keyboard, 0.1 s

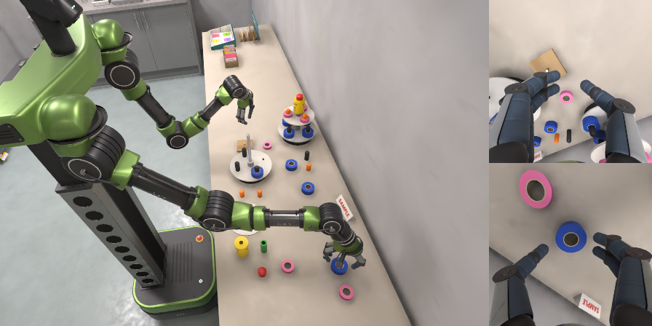R 263 988 434, 0 100 0, -89 0 45, 67, tips 0 -43 145, 12 42 146, -12 42 147. L -57 912 1147, 0 100 0, 58 0 81, 30, tips 0 24 145, 12 -24 147, -12 -24 147. Base. Camera 1044, -5 73 68, 100 7 0

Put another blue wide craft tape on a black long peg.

R> a1 f11 x1
